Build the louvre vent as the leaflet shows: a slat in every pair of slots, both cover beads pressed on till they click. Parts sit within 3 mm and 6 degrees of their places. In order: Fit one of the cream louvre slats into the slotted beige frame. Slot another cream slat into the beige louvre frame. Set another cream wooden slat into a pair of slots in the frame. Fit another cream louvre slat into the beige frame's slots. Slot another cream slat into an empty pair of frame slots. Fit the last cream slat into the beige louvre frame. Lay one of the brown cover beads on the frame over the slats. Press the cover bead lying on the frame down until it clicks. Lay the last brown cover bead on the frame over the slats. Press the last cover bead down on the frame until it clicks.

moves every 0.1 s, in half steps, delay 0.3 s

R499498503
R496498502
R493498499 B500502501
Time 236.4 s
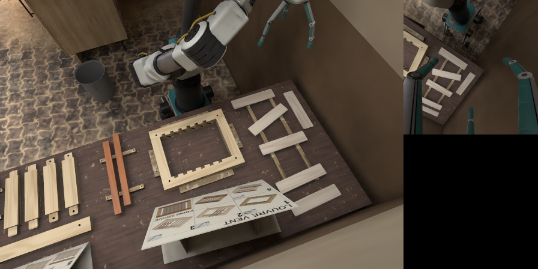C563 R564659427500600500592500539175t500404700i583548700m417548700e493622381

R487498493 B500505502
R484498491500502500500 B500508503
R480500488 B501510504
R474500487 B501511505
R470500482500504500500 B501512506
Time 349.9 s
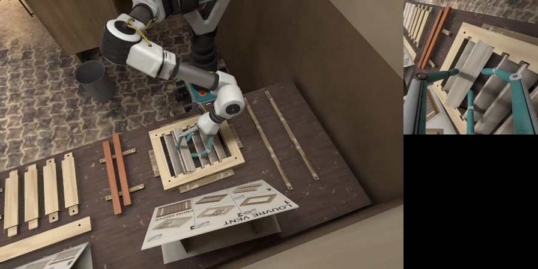C563 R471722346442579480575561526066t500460699i534518700m466519699e435621385

R513488507
R518480508
R524466510i501503500m499503500
R526450511i500503500m500503500
R510438506501500497500i498500500m502500499
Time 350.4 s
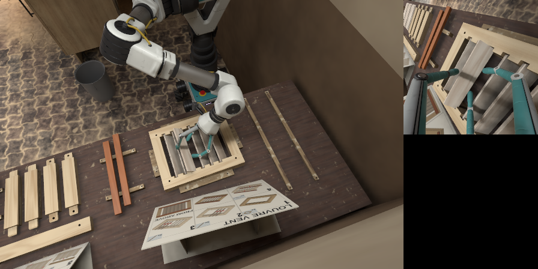C563 R472721346442579480575561526070t500460699i537520699m463520700e435620385

R481434499502500492500i498498500m502498499
R436444487507500484500m502498500e406480524
R393462477510502476500i499498500e359496534
R362478469511502471500i499499500m501499500e327514547
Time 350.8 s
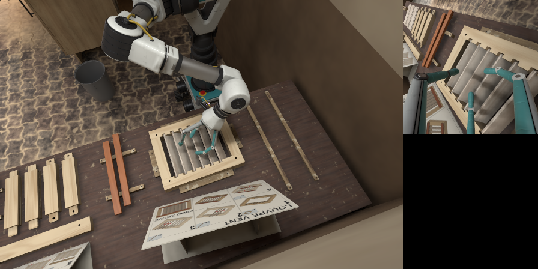C563 R475714347443579480575561526072t500460699i537523699m463523700e437617386

R345488464510500469500e310546557
R340490463509500467500e315570566
R340492463509500467500
R340492463511500466500
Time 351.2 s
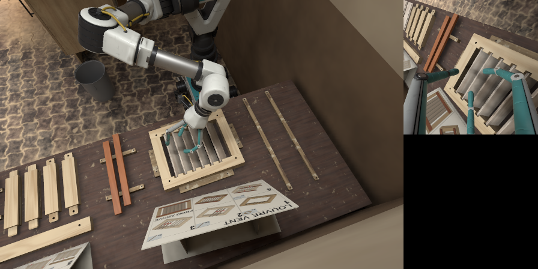C563 R462708344452587484582550528069t500460699i536521699m465521700e416615392

R342492462512500468500
R343490463510500469500e408556569
R343492463510500469500e430544559
R348496465509500470500
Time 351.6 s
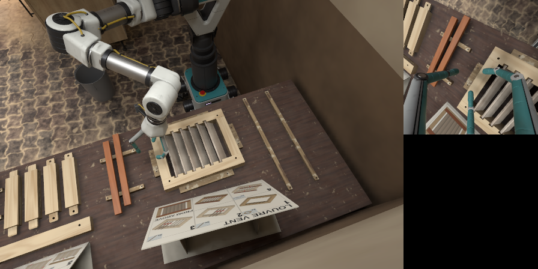C563 R435707338471595490590531531068t500460699i535520700m465520699e386627404

R362500469510500472500
R393508477506500478500
R435510486
R470508496502500495500
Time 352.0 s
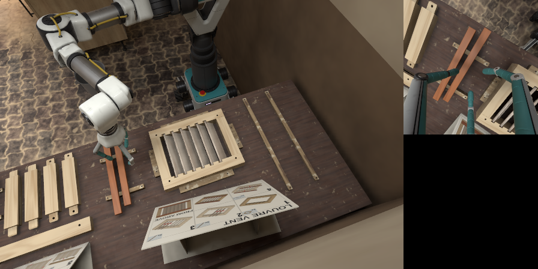C563 R410707332490599497594511532068t500460699i535520700m465520699e372635415

hold
hold
R501498502
hold
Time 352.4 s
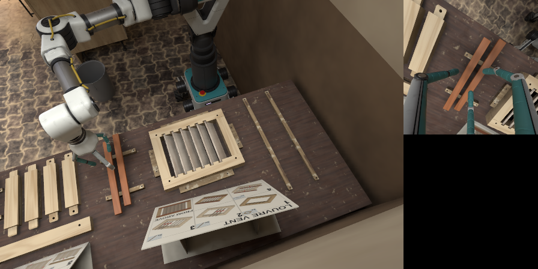C563 R396709329500600500595500533068t500460699i535520700m465520699e370639418

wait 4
R502496504
R504494503
hold
hold
R502496504
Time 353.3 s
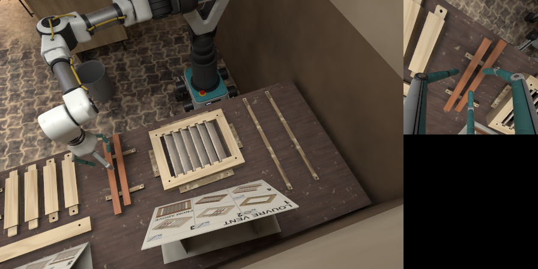C563 R396709329500600501595500532068t500460699i535520700m465520699e370639418

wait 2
R504504498t500505500i495497500m505497500
R507514492t500511500i490494500m509495500
R511528478t500501500i499499500m501499500
R513538470t500504499i495497499m505497499
R514544467t500502500i498499500m502499500
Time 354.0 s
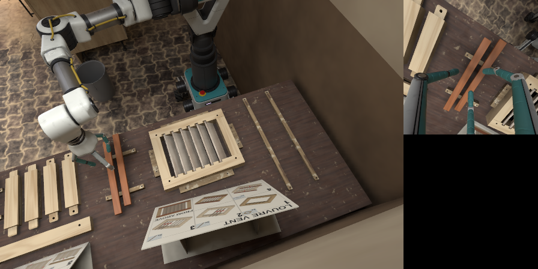C563 R396709329500600500595500532066t500460699i534520700m466520699e370639418

R513546470498500501500i496498500m504498500
R509542479t500504501i497498501m503498501
R507536487t500503499i496498499m504498499
R503528496t500504499i495497499m505497499
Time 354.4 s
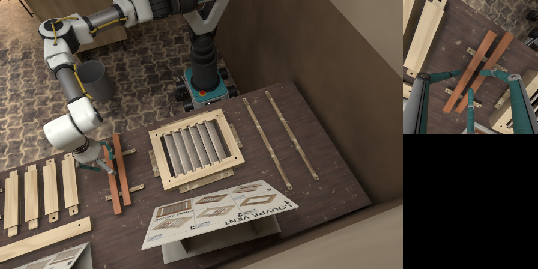C563 R398715324500600501595500532051t500468699i528516699m472516699e374639413

R503522501t500501500i499500500m501500500
R502516504i501501501m499501501
R502512504t500499501
hold
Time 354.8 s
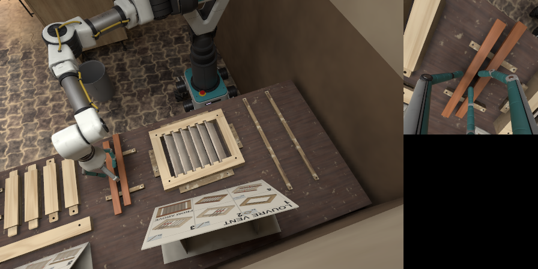C563 R399722321500600500595500532042t500472699i523513699m477513699e376640410

hold
hold
Rt500503500i497498500m502499500
Rt500506500i495497500m504498500
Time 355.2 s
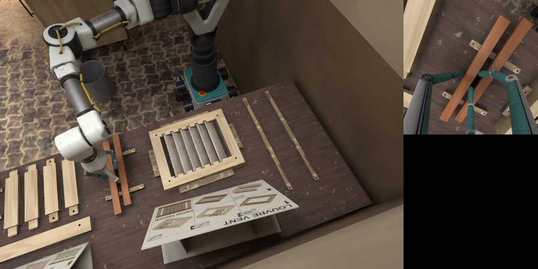C563 R399725320500600500595500532043t500472700i524514700m476514699e376641410

hold
Rt500505500i496498500m504497500
Rt500504499i496497499m503498499
Rt500508497i492494497m508495497
Rt500509497i491493496m509494497
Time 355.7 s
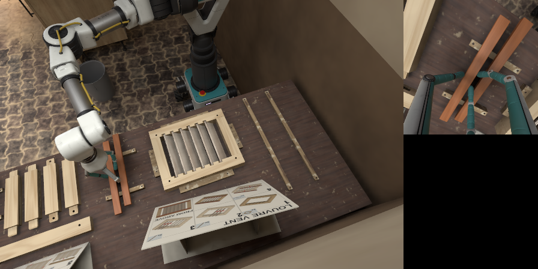C563 R399725320500600500595500532036t500476700i521512700m479513699e376641410

R502488504t500510497i491492496m508493497
R502474504i494493498
R506450503500498500500m504493499
R516432505500492500500i496492499m503493499
R549432505500476500500
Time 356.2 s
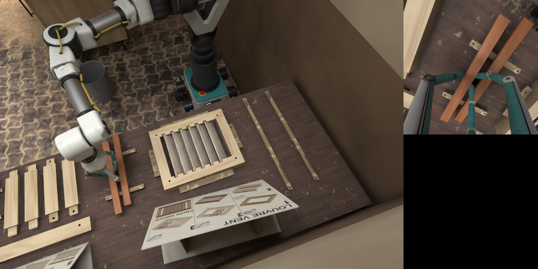C563 R399725320500600500595500532029t500477699i516511698m484512698e376641410

R584444508500458500500
R621462508500438500500e535480469
R645476509500426500500i496491498m502492498e547480460
R657486511500420500500e555476456
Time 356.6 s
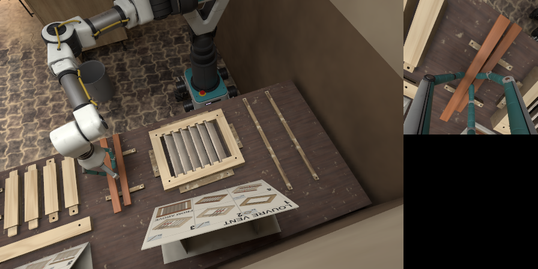C563 R401716321500600500593500536029t500477699i516511699m484511699e376639410

R660490512500418500500e564478451
R660490512500418500500i498491498e567484452
R659490511500418500500e575484449
R660490512499418498500e579488449
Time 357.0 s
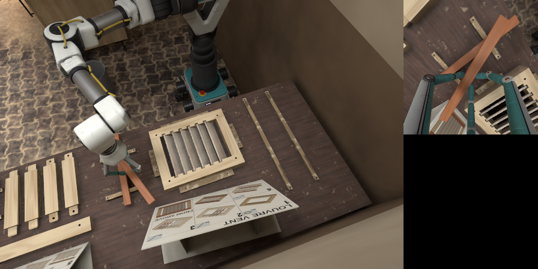C563 R423711321500600500572500569028t500476699i516511699m484511698e382635405

R660492512502420499500m501493499e590490448
R660488512499420498500e596490450
R657490511499420498500e601494451
R641498511499428498500e591502459
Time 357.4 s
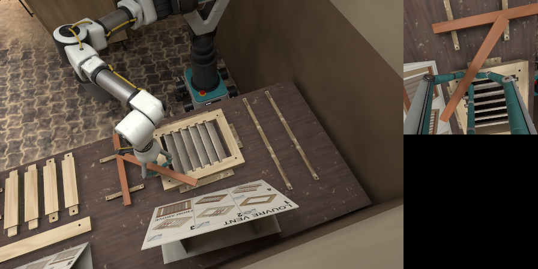C563 R450711323499600500531500595029t500476699i516510699m484510698e395631397

R618508510499438498500e580504467
R577514508499460498500e554512477
R542516506499478498500e531514485
R515512503e511512494
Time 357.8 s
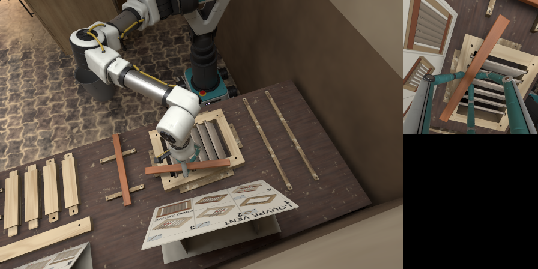C563 R477709324500600500486500599029t500476699i516510699m484510698e411629389

R504508503
hold
hold
hold
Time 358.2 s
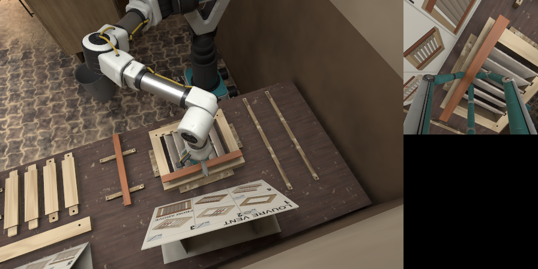C563 R487713325500600500468500595029t500476699i516510699m484510698e418631386

hold
hold
R501502502
R501508502
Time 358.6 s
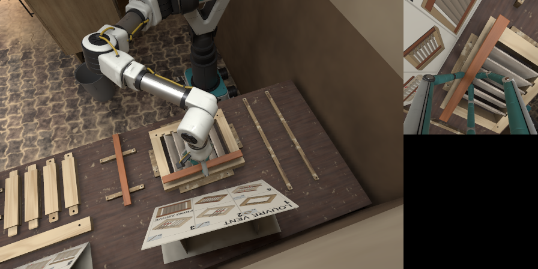C563 R487713325500600500468500595029t500476699i516510699m484510698e417630386

R501518502499500503500
R502522504
R502522504
R502518504
R499512503
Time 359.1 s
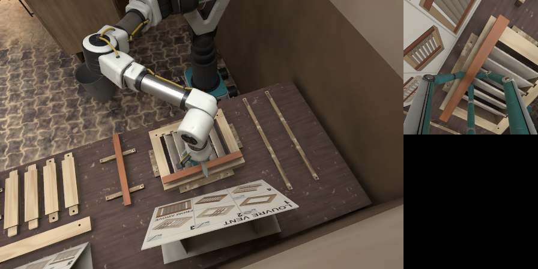C563 R487714325500600500468500595029t500476699i516510699m484510698e418631386

R500506504
hold
R502500504
hold
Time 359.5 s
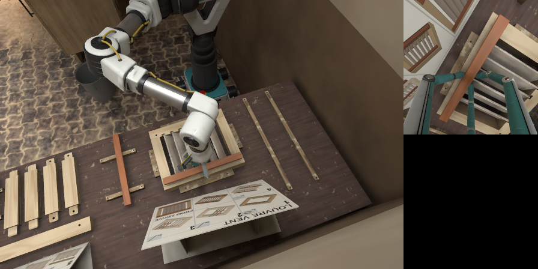C563 R487718325499600500468500595029t500476699i516510699m484510698e418633385

hold
R501496502
hold
hold
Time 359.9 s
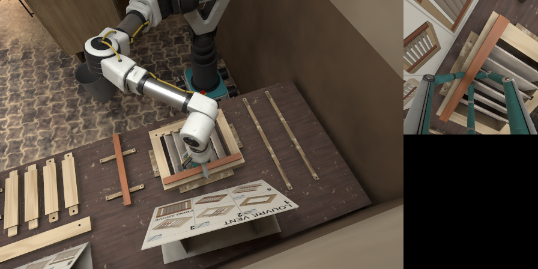C563 R487719325499600500468500595029t500476699i516510699m484510698e418633385

Rt500506498i499496499m501496499
Rt500501500i500500501m500500501
Rt500499500i501500500m499501500
Rt500499500i502501500m498501500
Rt500498500m497501500
Rt500498500i503501500m497501500
Rt500497500i503501500m497501500
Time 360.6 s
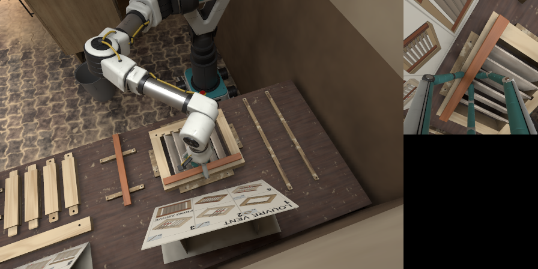C563 R487719325499600500468500595031t500475700i516511700m483511699e418633385

Rt500499500
Ri504502500m497501500
Ri504502500m497501500
R502494504
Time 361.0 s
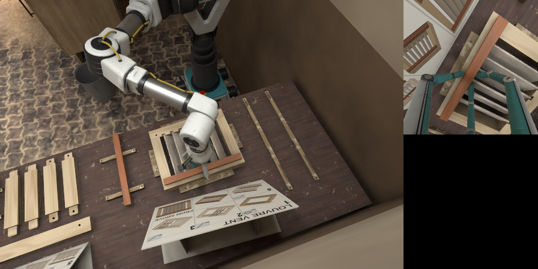C563 R487719325499600500468500595037t500472700i519512699m480513699e418633385

R502486504m498501501
R503478501i501500500
R505472493
R507476484
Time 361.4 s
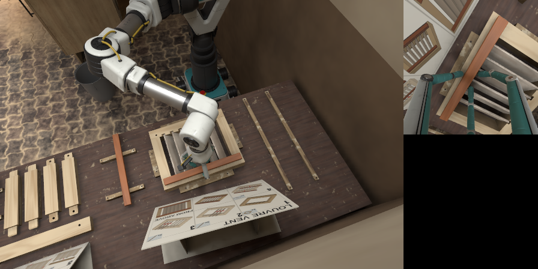C563 R487719325499600500468500595043t500472700i524514699m477514699e418633385

R512486477
R513500479499500498500
R509512484
R505518493e512510493
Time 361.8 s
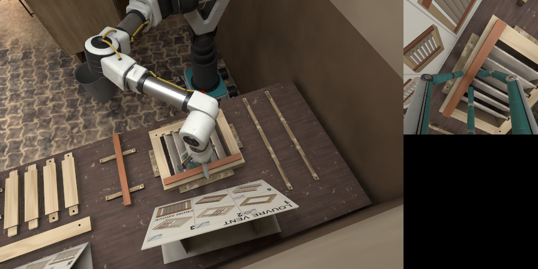C563 R487715324499600500468500595044t500472700i524514699m476515700e419632385

R502522499500500500500
R501520502
R501524502m499499500
R498524501i499499501
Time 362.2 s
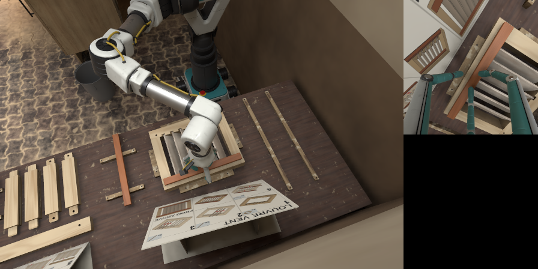C563 R489717320500600500468500595044t500472700i525514699m476515699e422634384

R498524501
Rm498498502
hold
Ri499499502
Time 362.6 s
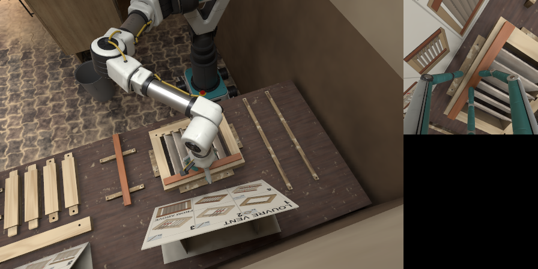C563 R489717320500600500468500595044t500472700i525515698m476515698e423634384

hold
R499520503t500496500i503500502m495500502
R501512502i504501502m494500502
R499498503i505501503m493500503
R497472504
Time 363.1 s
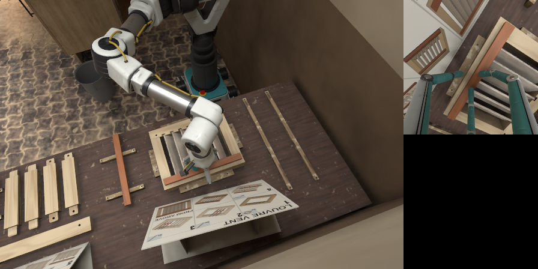C563 R489717320500600500468500595044t500472700i524515699m476515699e423634383

R489446506500506500500i506501502m492500502
R461432512497522499500m496501500e464468518
R428436519497540499500i500501499m502501499e436468529
R391460526500558500500i498500499m503501499e410482536
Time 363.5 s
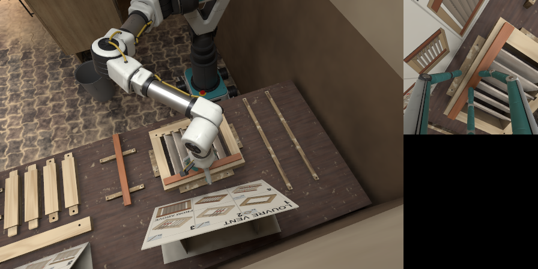C563 R489717320500600501468499595051t500468700i527515701m472515701e423634384

R367482528500572500500i498500499m503500499e395498542
R354494530503580501500i499500499e390506549
R351496532500582500500e390508556
R351496532500582500500
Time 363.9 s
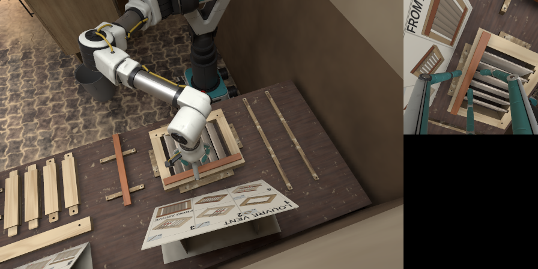C563 R479707322500600499486501599054t500468700i529516700m470516700e413628388

R351498532501582502500
R353500531503582501500
R353498531503582501500e416530567
R351496532501582502500e420532570
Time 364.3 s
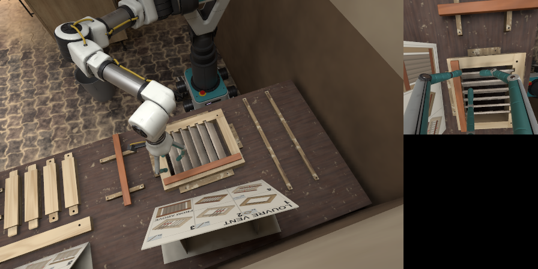C563 R454706327500600499532501595052t500468700i528516700m471516700e394629398

R354498533501580502500e428534567
R365502529501574502500e440536561
R384506525501566502500
R418510518501546502500
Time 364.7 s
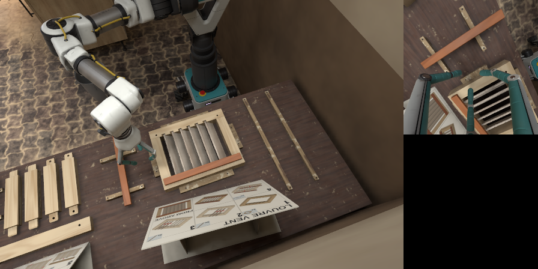C563 R429706332501600500573500569052t500468700i528516700m471516700e378634410

R454510512501526502500
R483508507
hold
R499500503500502500500
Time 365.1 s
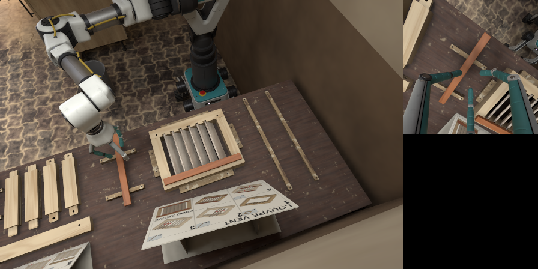C563 R408707336500600500594500535052t500468700i528516700m471516700e368640420

hold
hold
hold
hold
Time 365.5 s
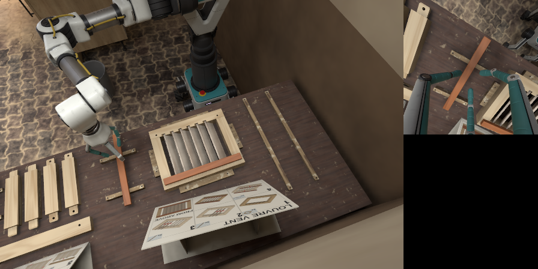C563 R405709337500600500595500531052t500468700i528516700m471516700e367641421

R505510493
R508526482
R512550468
R514564460
R512564468498500501500
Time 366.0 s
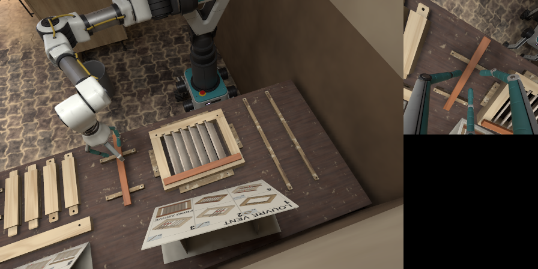C563 R405709336500600500595500530052t500468700i528516700m471516700e367641421

R509556479e519502476
R505538493
R503524501
R502512504
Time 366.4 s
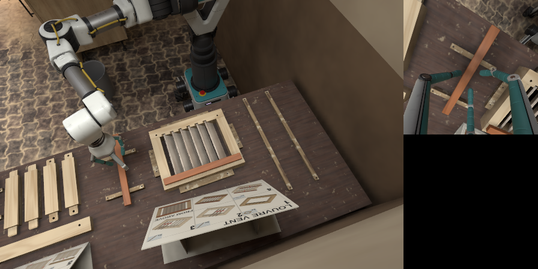C563 R407719330500600501595500530052t500468700i528516700m471516700e371641415

hold
R501498502
hold
hold
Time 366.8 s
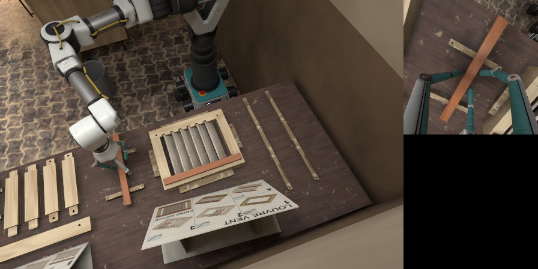C563 R408725329500600500595500530052t500468700i528516700m471516700e372642414

Rt500506500i495497500m506497500
Rt500511500i490494500m511495500
Rt500504499i495497499m505498499
Rt500508498i490494497m510494497
Rt500508498i491494497m509494497
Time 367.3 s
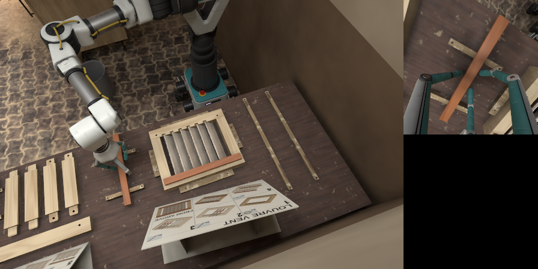C563 R408725329500600500595500530046t500471700i525515700m474514700e372642414

Ri491494498m509494498
R502492504t500509498
R502482504i496495499m503495499
R503464505i497494499m502494499
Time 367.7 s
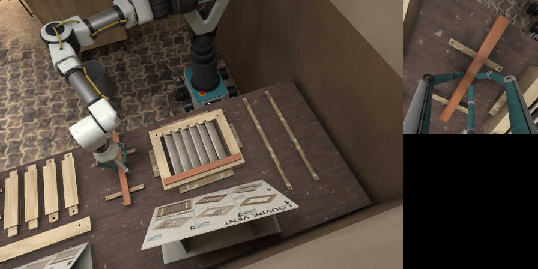C563 R408725329500600500595500530029t500476699i516511698m484511698e372642414

R507440508500496500500i498494499
R522430520500484500500
R547436536500466500500
R574454555500446500500i498493499m502493499e497490504
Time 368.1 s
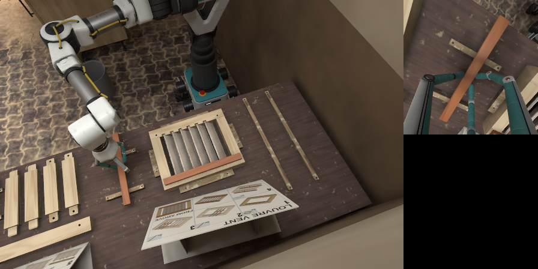C563 R408722329500600500595500530028t500476699i515511698m485511698e372641415

R594472571501430502500e499492503
R607482578501422502500e504490503
R613488584500418500500e505492497
R613492584502418499500i499493499e509492491
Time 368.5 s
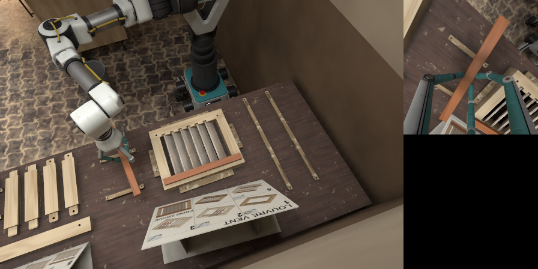C563 R416713335500600500587500550028t500476699i516511698m484511699e371640416

R613490584502418499500e512488489
R613490584502418499500e521484479
R613490584502418499500m500493499e524480478
R613492584502418499500e530478472
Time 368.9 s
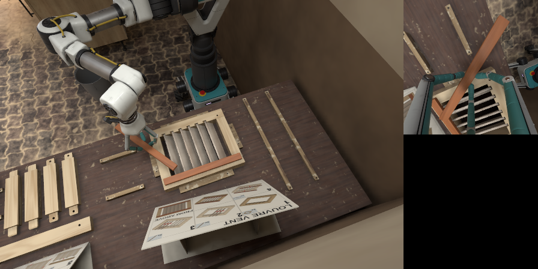C563 R434711348499600500554501584028t500476699i516510699m485510699e371638416

R612490582502418499500e537474468
R605494579500422500500
R594502571502430499500
R571512554502448499500
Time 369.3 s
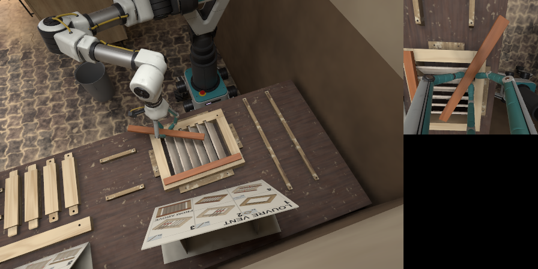C563 R453710362499600500509500600028t500476699i516510699m484510699e376634412

R543516533501468497500
R519516517
R506510506
hold
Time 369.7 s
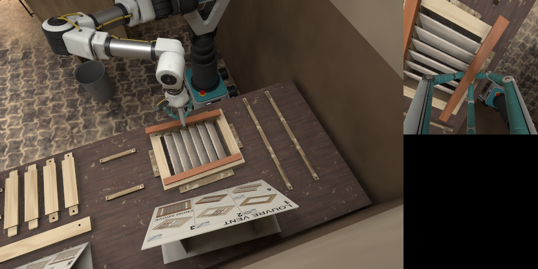C563 R468711373499600500471500596028t500476699i516510699m484510699e383630406

hold
hold
hold
hold
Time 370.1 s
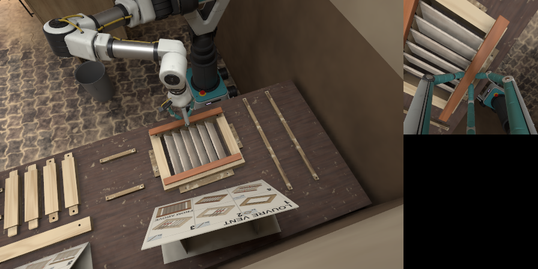C563 R470713373500600500468500595028t500476699i516510699m484510699e384631405

hold
R501502502
R501508502
R500518504500498500500
R500522504
R500524504
R501520502e501504497
R501512502
